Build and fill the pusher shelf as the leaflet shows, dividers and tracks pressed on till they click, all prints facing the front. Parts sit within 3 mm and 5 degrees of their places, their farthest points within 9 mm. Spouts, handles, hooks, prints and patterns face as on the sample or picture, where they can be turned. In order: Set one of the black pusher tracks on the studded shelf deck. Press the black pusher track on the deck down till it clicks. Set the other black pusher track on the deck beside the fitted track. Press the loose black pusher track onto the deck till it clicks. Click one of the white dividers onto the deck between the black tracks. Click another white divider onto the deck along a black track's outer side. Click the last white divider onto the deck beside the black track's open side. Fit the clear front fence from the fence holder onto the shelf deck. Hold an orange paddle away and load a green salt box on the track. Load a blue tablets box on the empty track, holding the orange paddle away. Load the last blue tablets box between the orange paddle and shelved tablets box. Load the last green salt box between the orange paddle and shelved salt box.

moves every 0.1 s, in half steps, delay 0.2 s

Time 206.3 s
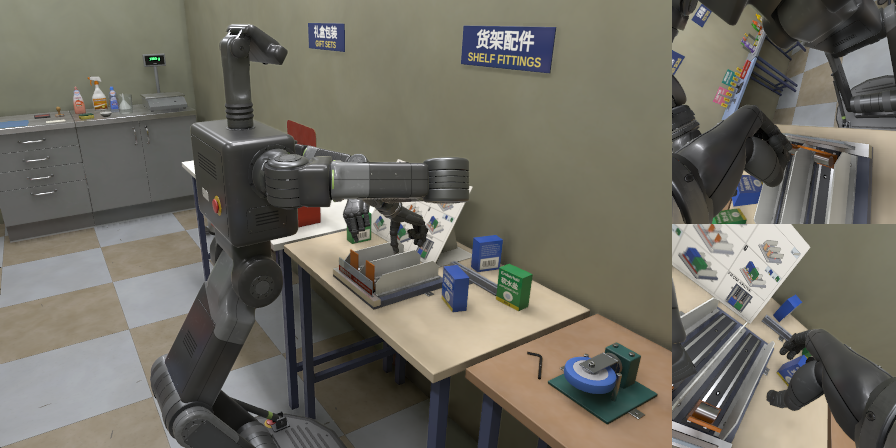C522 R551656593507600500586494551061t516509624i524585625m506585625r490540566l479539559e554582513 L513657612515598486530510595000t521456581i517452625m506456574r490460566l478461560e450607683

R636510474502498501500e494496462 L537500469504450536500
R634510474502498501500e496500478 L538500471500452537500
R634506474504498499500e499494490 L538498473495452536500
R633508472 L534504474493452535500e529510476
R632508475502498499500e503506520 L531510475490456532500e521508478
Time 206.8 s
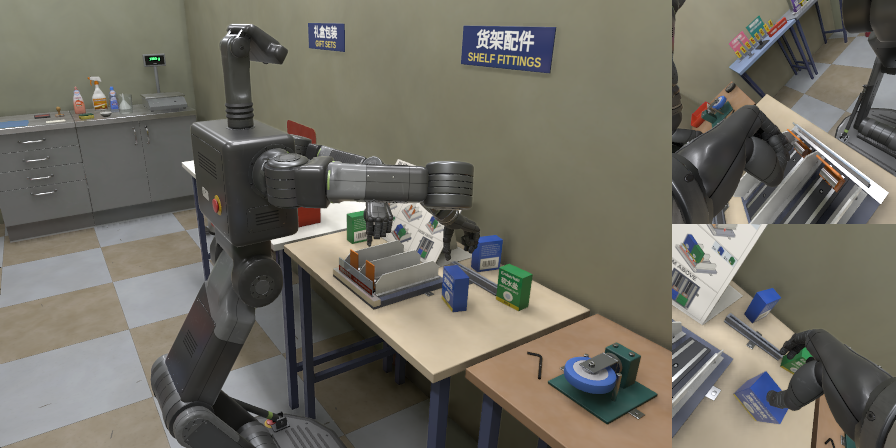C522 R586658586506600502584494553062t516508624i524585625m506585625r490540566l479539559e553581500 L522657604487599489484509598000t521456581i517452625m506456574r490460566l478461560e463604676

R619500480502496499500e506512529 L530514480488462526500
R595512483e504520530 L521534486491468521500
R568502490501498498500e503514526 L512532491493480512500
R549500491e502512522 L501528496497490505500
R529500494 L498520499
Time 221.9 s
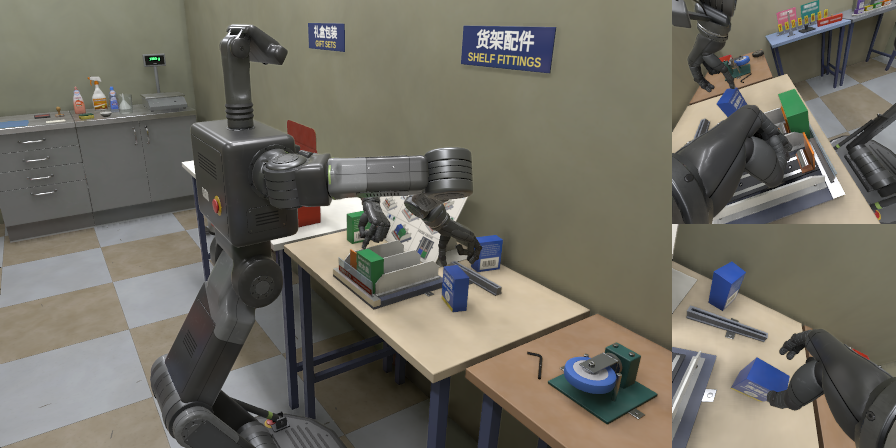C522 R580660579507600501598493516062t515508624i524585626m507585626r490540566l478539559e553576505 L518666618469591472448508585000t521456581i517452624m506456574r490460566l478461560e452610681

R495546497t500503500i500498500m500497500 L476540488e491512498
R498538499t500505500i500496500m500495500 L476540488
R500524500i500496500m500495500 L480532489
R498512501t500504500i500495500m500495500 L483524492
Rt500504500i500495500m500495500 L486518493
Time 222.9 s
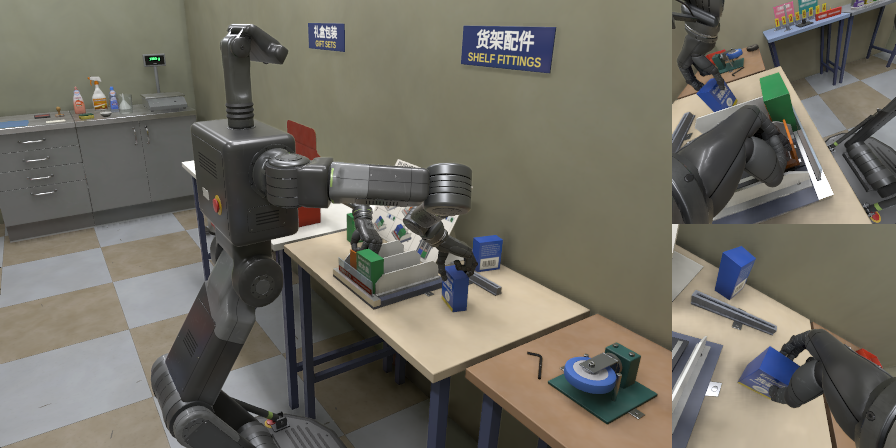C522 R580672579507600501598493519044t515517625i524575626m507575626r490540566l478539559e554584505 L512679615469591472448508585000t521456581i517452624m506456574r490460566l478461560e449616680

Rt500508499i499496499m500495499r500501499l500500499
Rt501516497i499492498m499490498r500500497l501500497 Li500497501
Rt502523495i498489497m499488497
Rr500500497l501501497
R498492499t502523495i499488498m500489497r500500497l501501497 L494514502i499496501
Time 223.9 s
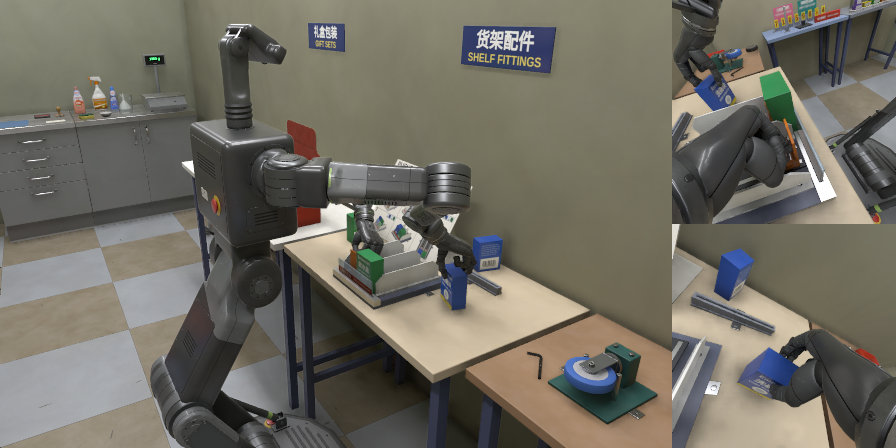C522 R579669578507600501598493519037t515519624i524571626m506571625r490540560l479540554e554583504 L513680615468590471449509585000t521457581i518456623m506456574r490460566l478461560e451617678

R434406541500490500500e498446515 L554518537i498491503
R412416551498488501500r499501498l500501499e499452535 L539518531
R396428559498486501500e500458554 L525518524i497489503
R389438563498484501500e499466566 Li497488503
R389444563500484500500r500502499l500501499e494466578 L508518512
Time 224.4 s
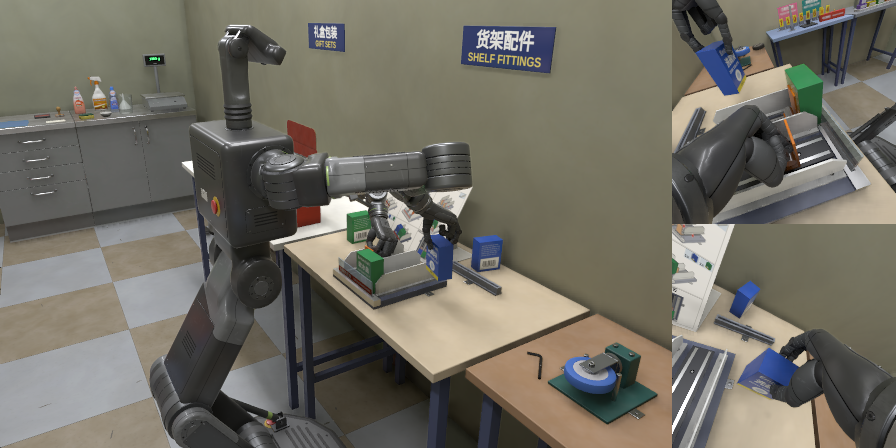C522 R566648585507600502597492525037t515519624i524570626m506571625r490541557l479540552e553572506 L525680621468590471448509585000t521456581i518456623m506456574r490460566l478461560e459617673

R387446564501484502500e489462584
R389448563501484502500e481462592
R389452563499484502500
R392464560498484501500
R403484555500486500500 Li497488503
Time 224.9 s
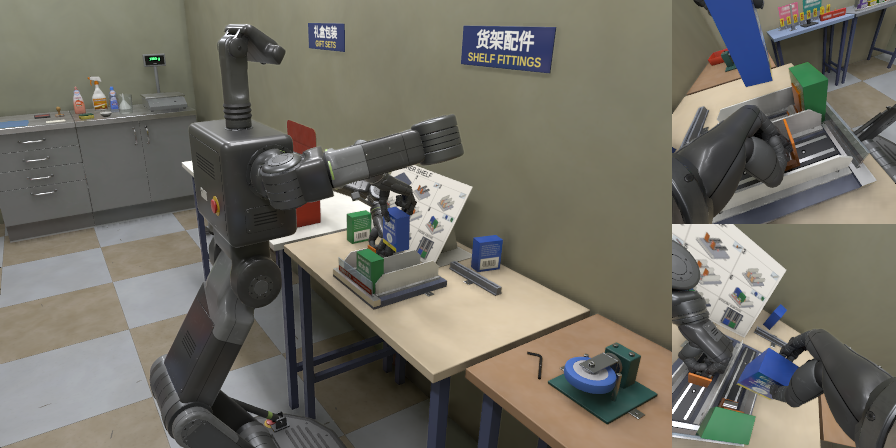C522 R537633601507600503592492538037t515519624i524570626m506571625r490543556l478542551e551562526 L526680622468590471449509585000t521457581i518455623m506456574r490460566l478461560e460617672

R423510544501490502500e471504583
R447536533501492502500e477518566
R470556519e488532547 Li496487503
R488572508e496546532
R499568502e499542521 Li496487503
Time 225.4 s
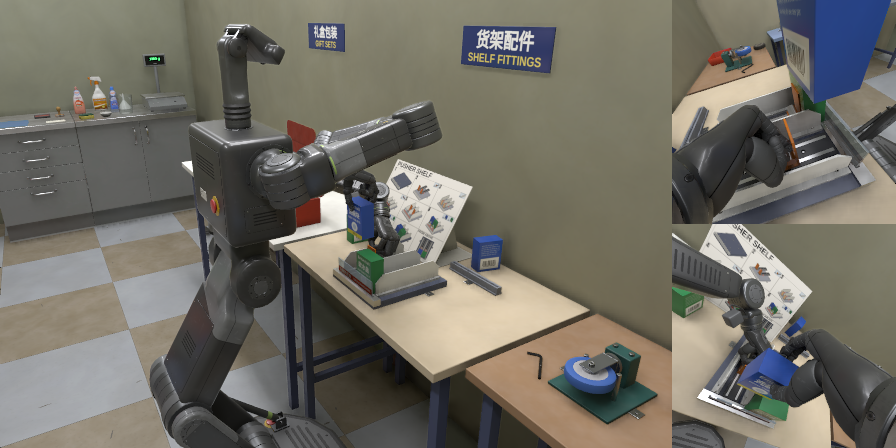C522 R513631613507600503587492548037t515519624i524570626m506571625r490543556l478542551e544561549 L526680622468590471449509585000t521457581i518455624m506456574r490460566l478461560e460617672

R504552501 Li496486503
R504528501
hold
Rt503523495 Li496485503
hold
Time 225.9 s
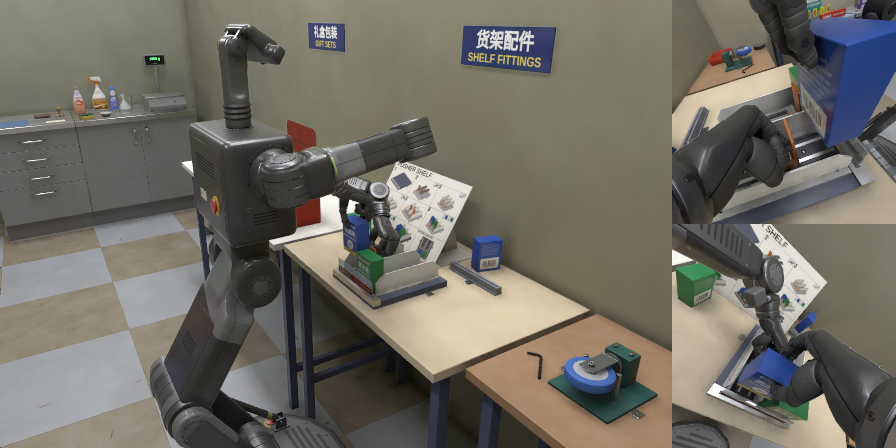C522 R511646614507600503587492548037t515519624i524570626m506571625r490543556l478542551e543570554 L526680622468590471449509585000t521457581i518455624m506456574r490460566l478461560e460617672

hold
Li496484503
R506500500
R508500500
R511500501 Li496483503
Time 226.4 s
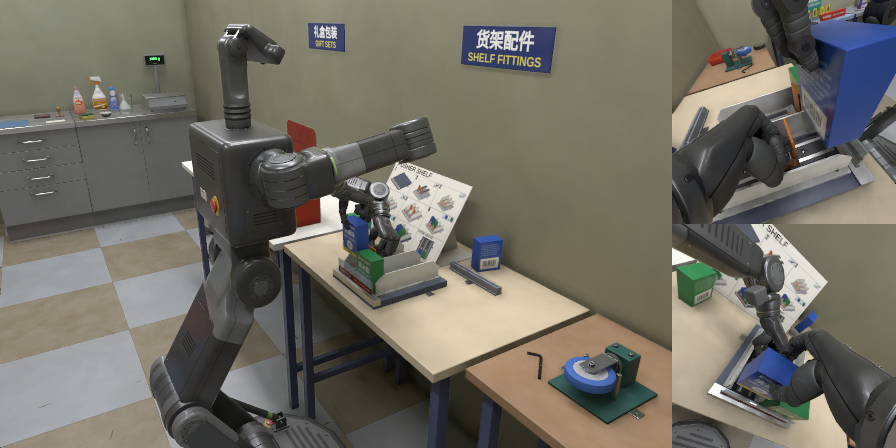C522 R511646614507600503587492548037t515518625i524571626m506571625r490543556l478542551e543570555 L526680622468590471449509585000t521457581i518454624m506456574r490460566l478461560e460617672

hold
R508500500
hold
Li496484503
hold
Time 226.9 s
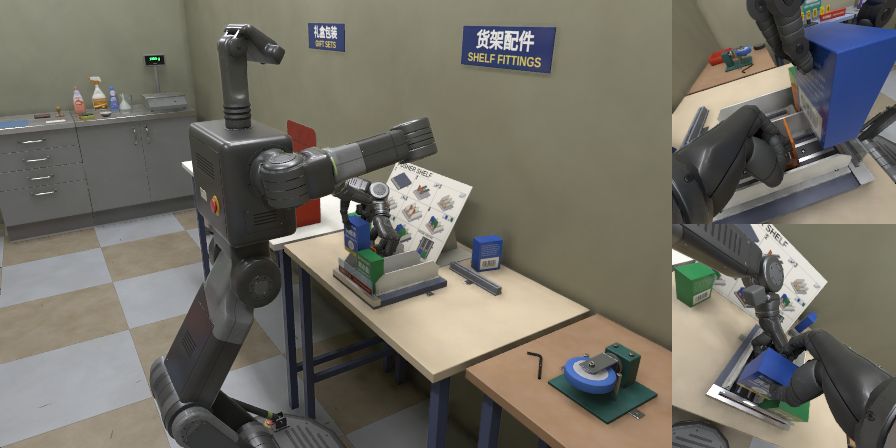C522 R512646614507600503587492548037t515518625i524571626m506571625r490543556l478542551e544570554 L526680622468590471449509585000t521457581i517454624m506456574r490460566l478461560e460617672

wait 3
R504512501499500502500
R504528501497500503500
R504550501497500503500
R504564499e497542513
R499566496501500502500e497542511
R495556495e498550507
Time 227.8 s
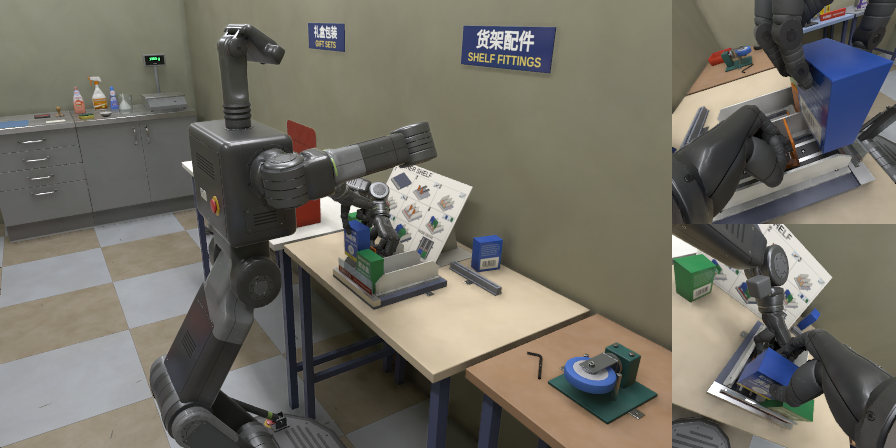C522 R512651614506600502587494548037t515519625i524571626m506571625r490543556l478542551e544574555 L526680622468590471449509585000t521456581i517454624m506456574r490460566l478461560e460617672

R495538497e500548500
R499524498e501540496
R504510499
hold
hold
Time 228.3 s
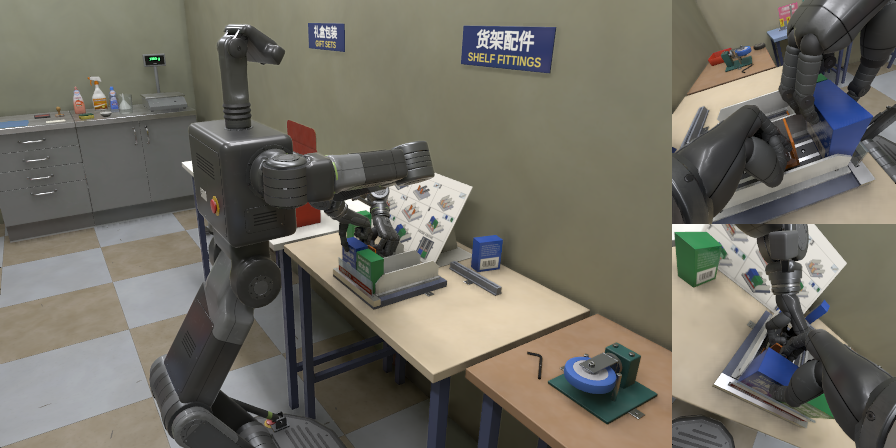C522 R511664614505600502587495548037t515519625i524571626m506571625r490543556l478542551e543586556 L526680622468590471449509585000t521456581i517454624m506456574r490460566l478461560e460617672

hold
R504502501t500512498i499495499m500494498
Rt499500500i500499500m500499500
Rt500499500i500501500m500501500
R504502499t500499500i500502500m500502500
Rt500499500i500502500m500502500
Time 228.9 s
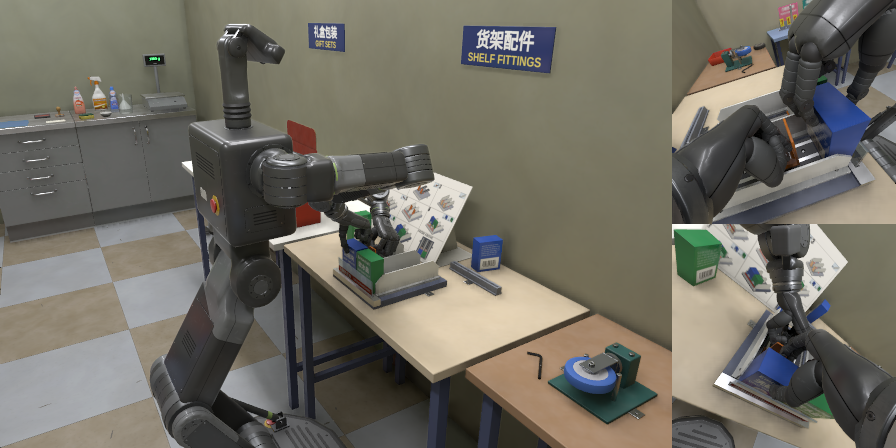C522 R511665613505600502587495548039t515517625i524571626m507571625r490543556l478542551e543587556 L526680622468590471449509585000t521456581i517454624m506456574r490460566l478461560e460617672

Rt500498500i500503500m500503500
Rt500493500i500510500m500508500r500498504l500499503
R504498501t500495500m500508500r500499504
R504484501t500498500i500506500r500498507l501498506
R506470500i500501500l500499504
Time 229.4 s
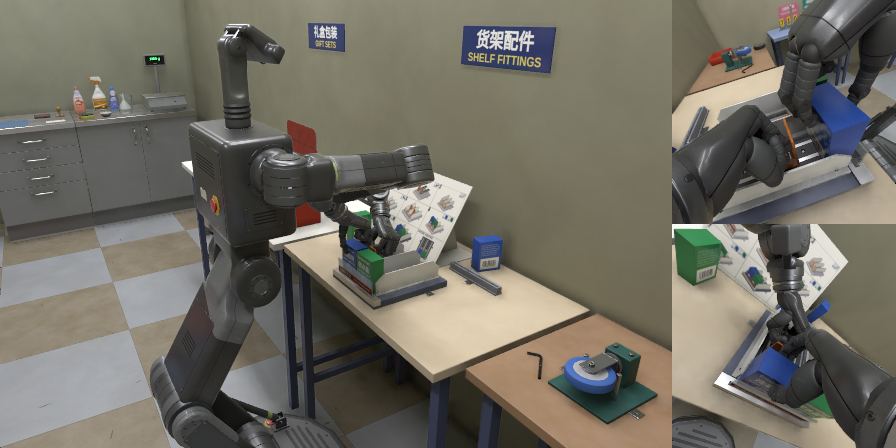C522 R511665613505600502587495548048t515514625i524577626m507576626r490542557l478541551e543587556 L526680622468590471449509585000t521456581i517454624m506456574r490460566l478461560e460617672

R514456496500498500500t500497500i500503500m500504500r500500503l500500503
R527450491500492500500i500503499r500500502l500500502
R550456478499482502500r500500502e530450434 Le501506498
R574468468499474504500e539448398 L505518505
R601476454499464504500r500500502l501500501e539448361 L498520499
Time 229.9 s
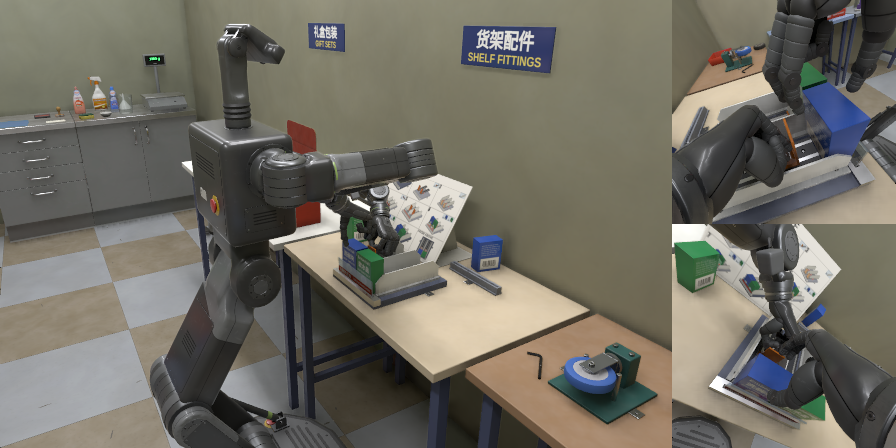C522 R513657613505600502586494550060t515509625i524584626m507584626r490541564l478540557e545581552 L526680622468590471449509585000t521456581i517454624m506456574r490460566l478461560e460617672

R618480447499456502500e528454343 L486520493
R627482443497452503500e514458337 L474518488
R624484444497454505500e497460358 L469518486
R606484455499460504500e489468391 L474518488
R588486466499466502500e489488422 L481518493i496484503
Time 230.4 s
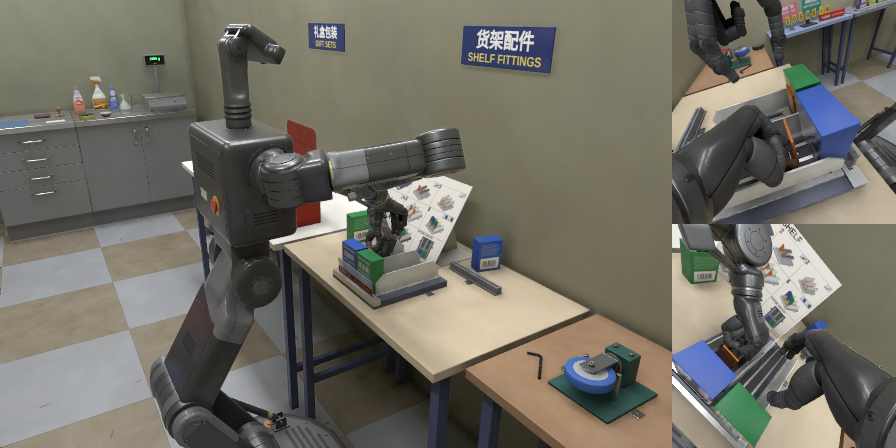C522 R537651601502600501566498576062t515508625i524585625m507585626r490541566l479540559e553569518 L523680620468590471449509585000t521456581i518454624m506456574r490460566l478461560e457617674

R562492477498476501500e493502452 L489516497
R540494487500486500500l500499501e496506470 L494516500
R519498495500492500500e498504486 L494514502
L494514502
L493512498
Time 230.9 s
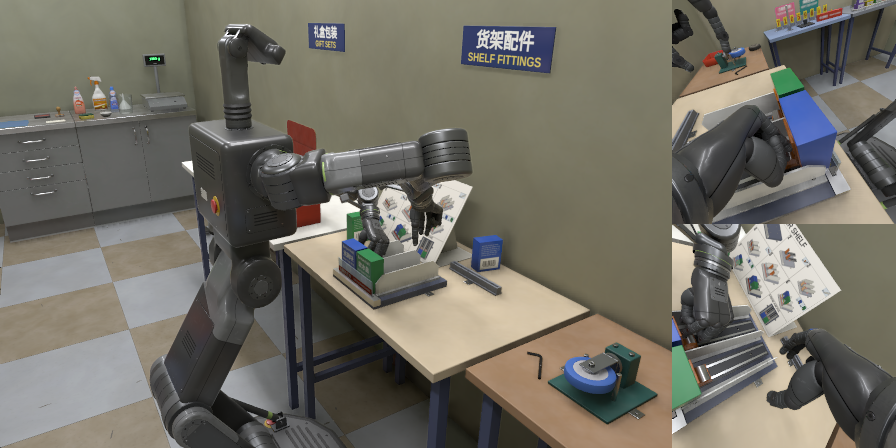C522 R557648593500600500544500590062t515508625i524585625m507585626r490541566l479539559e551566500 L517680617468590471448509585000t521456581i518454624m506456574r490460566l478461560e453617677

R500498500 L491510496i496484503
L493500498
L495486497
L503468497
L511450503i497490501e511472509
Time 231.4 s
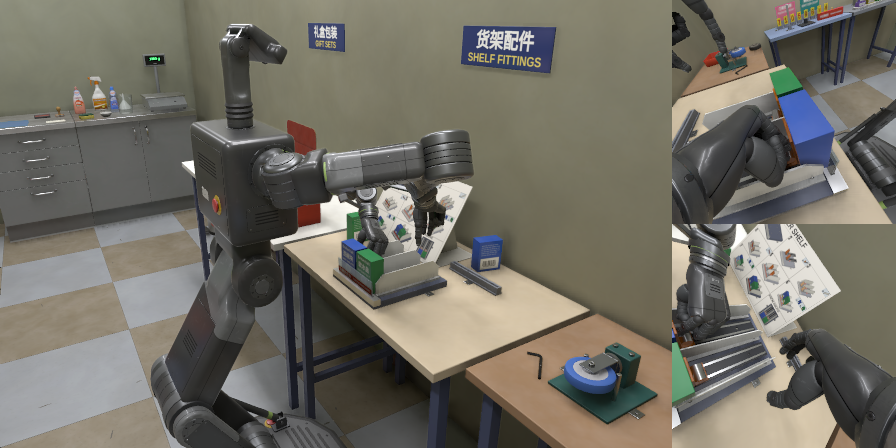C522 R558648593499600500543500590062t515508625i524585625m507585626r490541566l479539560e551566499 L517679618469591472448508585000t521456581i517451625m506456574r490460566l478461560e452616678

L520432511i498493501
L525420516i501507498
L520414511i502510498
R498500501 L507422504i502510497
L500440500
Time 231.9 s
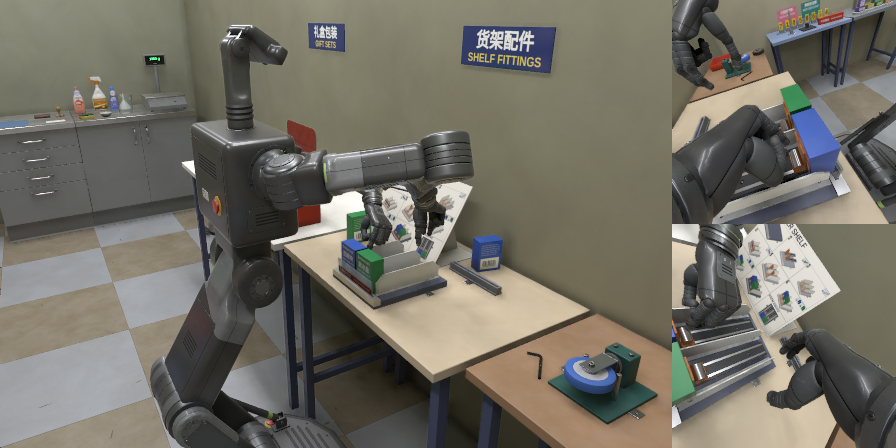C522 R558648592500600500543500590062t515508625i524585625m507585626r490541566l479539560e551566499 L520666619469591472448508585000t521456581i516442627m506456574r490460566l478461560e454610680

L498460501e503478505
L498480499e503484503
hold
hold
L498498501
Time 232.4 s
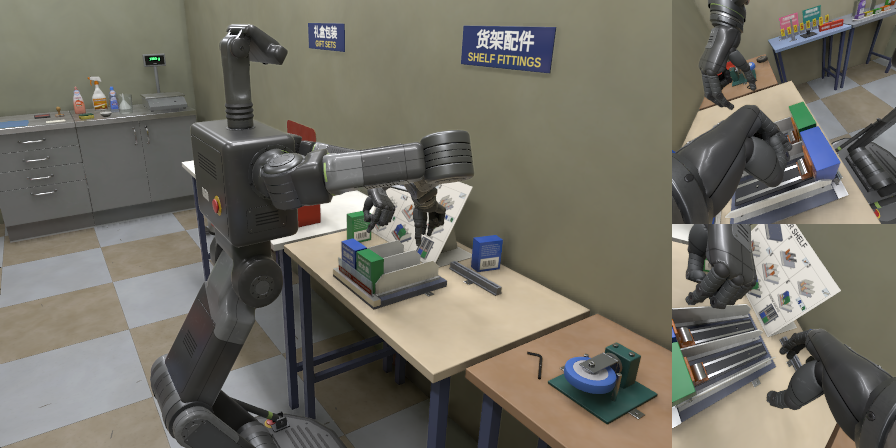C522 R558648592500600500543500590062t515508625i524585625m507585626r490541566l479539560e551566499 L522653620469591472448508585000t521456581i518452624m506456574r490460566l478461560e455603682

hold
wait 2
R494496500
R491496498
hold
hold
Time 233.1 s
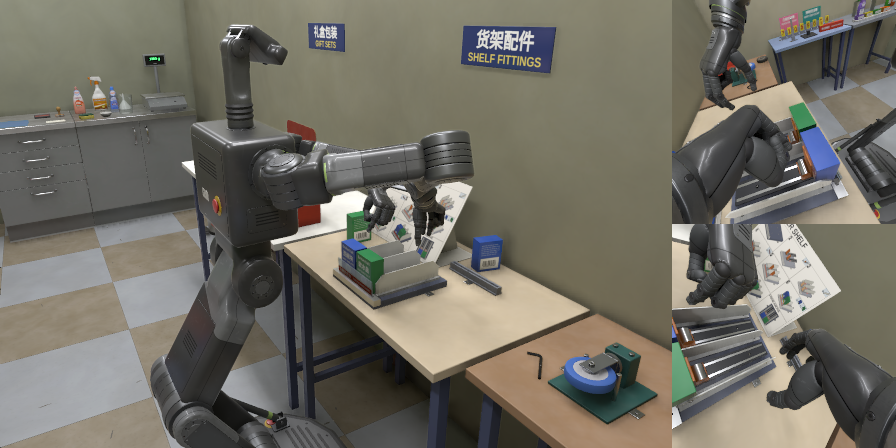C522 R558648593499600500543500590062t515508625i524585625m507585626r490541566l479539560e551566499 L522653620469591472448508585000t521456581i518452624m506456574r490460566l478461560e455603682

hold
B501500500
B509502500
B521505500
B535509500
B544511501
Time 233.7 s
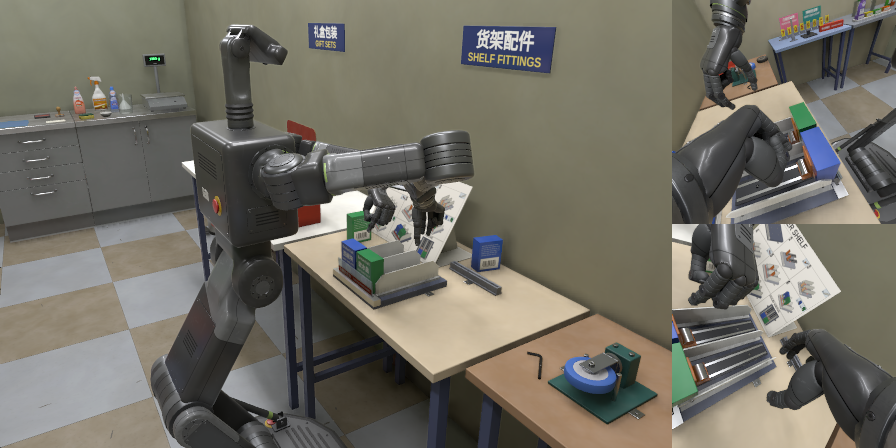C522 R557647593500600500543500590062t515508625i524585625m507585626r490541566l479539560e552566499 L522653620469591472448508585000t521456581i518452624m506456574r490460566l478461560e455603683

R507504511498500501500 B549512501
R501500504 L501502504500500500500 B547511500
B539509500
B526506500
L489492491 B512503500
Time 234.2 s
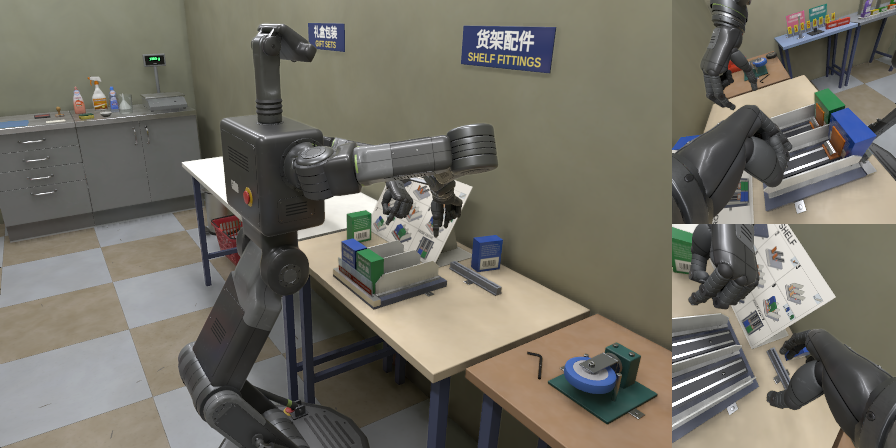C522 R575648610499600499543501590062t515508625i524585625m507585626r490541566l479539560e568566515 L539653637468591472448508585000t521456581i518452624m506456574r490460566l478461560e472603698

hold
hold
hold
hold
hold
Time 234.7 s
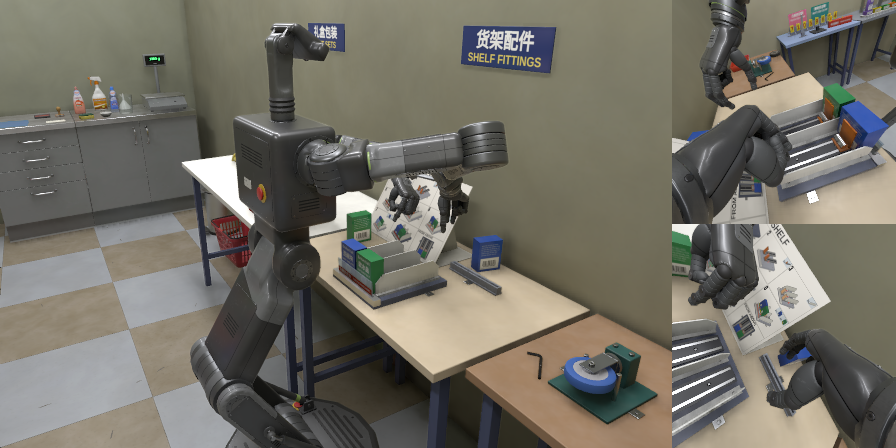C522 R579647613500600500543500590062t515508625i524585625m507585626r490541566l479539560e573566519 L543653641469591472448508585000t521456581i518452624m506456574r490460566l478461560e476603703

hold
hold
hold
hold
hold
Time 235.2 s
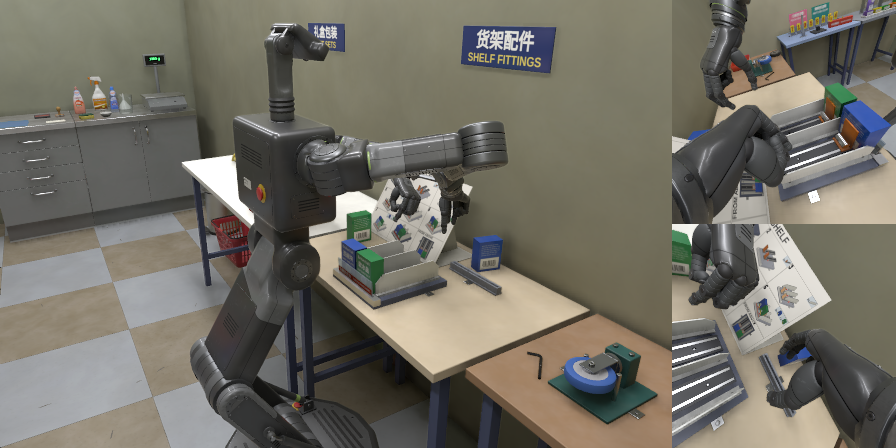C522 R580648614500600500543501590062t515508625i524585625m507585626r490541566l479539560e574566520 L544653642469591472448508585000t521456581i518452624m506456574r490460566l478461560e477603703

R510502506499494498500 L492504492499502498500
R523506515499488496500e504510515 L480510480499506498500
R540514524500478492500e508520521 L464518466497510497500
R553518533499470488500e509516533 L453524457497512495500
R564522539500464485500e509510547 L447528450497514495500
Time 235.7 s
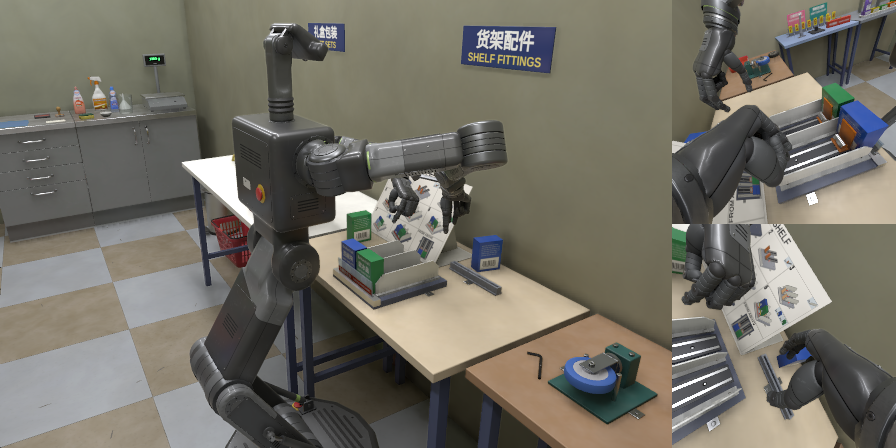C522 R582648615501600499539500592062t515508625i524585625m507585626r490541566l479539560e574566521 L542654640469591473450509586000t521456581i518452624m506456574r490460566l478461560e476604703

R570522543502462485500e509524549 L445530449497514495500
R574522542504462484500e510556537 L447528450495514495500
R574522544504460484500e507592527 L453524455495514495500
R576524542504458482500e505616534 L458520460497512497500
R570522537504462484500e497606542 L469514469497508497500
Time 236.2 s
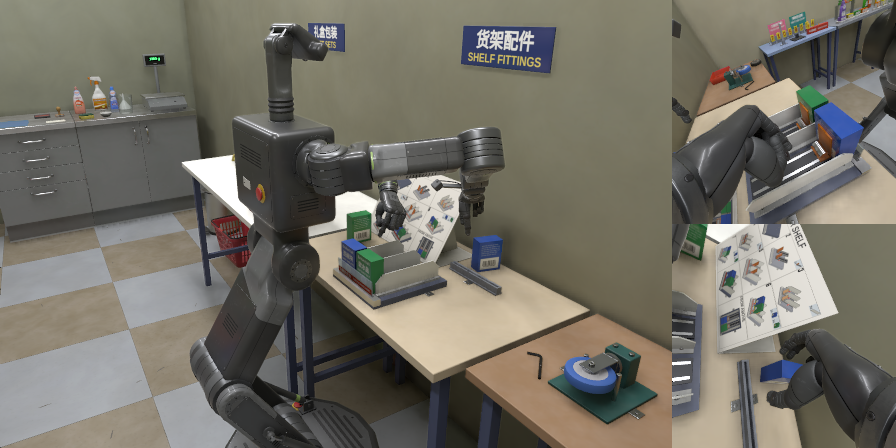C522 R598654625512599502510497599062t515508625i524585625m507585626r490541566l479539560e576573531 L530661628470592473461514591000t521456581i518452624m506456574r490460566l478461560e473609703

R560524531505468486500 L475516478498506499500
R546508525506476490500 L487502489
R529510517504482493500
R515504508503490495500
R505500503
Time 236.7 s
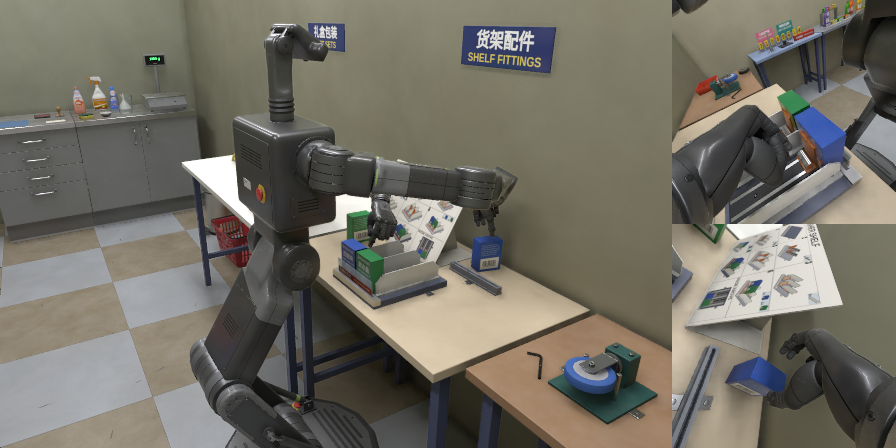C522 R615660635520597510479494598062t515508625i524585625m507585626r490541566l479539560e575596542 L523666621470592473468517593000t521456581i518452624m506456574r490460566l478461560e471612702

hold
hold
R501512498 L495508497
R503528497499498498500 L490520492
R502542499 L480534489
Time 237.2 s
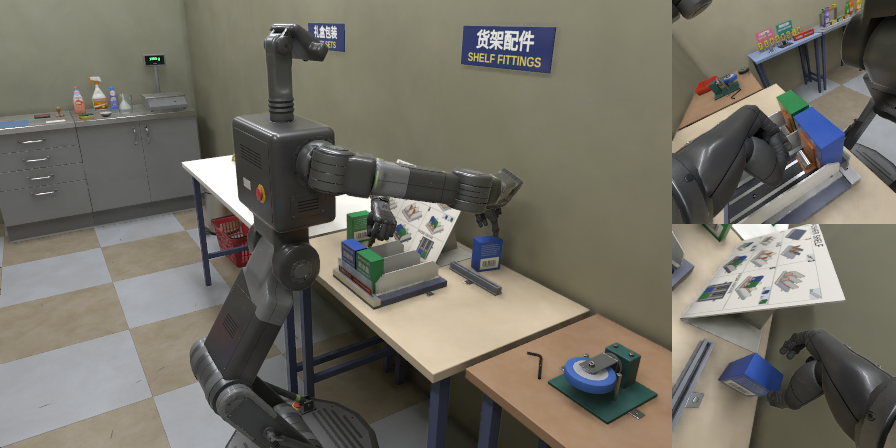C522 R618661636521597513475493597062t515508625i524585625m507585626r490541566l479539560e575598544 L523666621470592473468517593000t521456581i518452624m506456574r490460566l478461560e471613702

R500544500t500502500i500496500m500497500 L478540487
R498538499t500504500i500494500m500495500 L477538490
R498524499m500495500 L478532489
R499510498t500504500i500495500m500495500 L483524490
Rt500504500i500495500m500495500 L485518492
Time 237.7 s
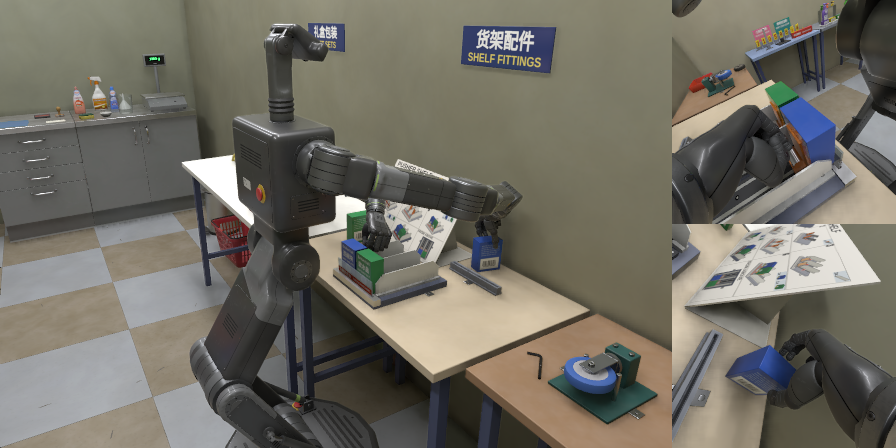C522 R618671636522597513474493596056t515510625i524581625m507582626r490541566l479539560e573604547 L518675618470591473468517593000t521456581i518452624m506456574r490460566l478461560e469617701

Rt500504500i500495500m500495500 L490516492i499496502e499502498
Rt500504500i500495500m500494500 L488520495i499496502
Rt500504500i500495500m500494500 L488520495i499497501
Rt500504500i500495500m500494500 L490516494i500501500
R497498497t500501500i500498500m500499500 L488516495i500499500
